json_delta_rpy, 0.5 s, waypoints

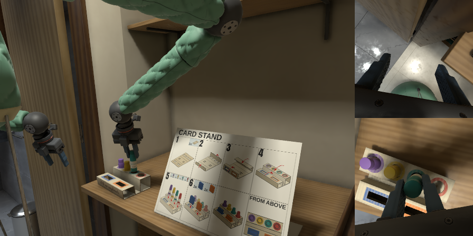R 616 92 134, 30 15 -94, 44 -90 0, 26. L 424 361 108, 35 14 -93, 38 -92 0, 71. Base. Camera -34 -711 464, 75 63 -18, 63 -77 -6

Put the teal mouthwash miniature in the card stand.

{"right": {"position": {"x": -0.5, "y": 0.5, "z": -37.0}, "rotation": {"roll": -0.2, "pitch": 1.0, "yaw": 0.0}, "grip": 0.20}, "left": {"position": {"x": 0.4, "y": 0.0, "z": 0.0}, "rotation": {"roll": 0.1, "pitch": 0.0, "yaw": 0.0}}}
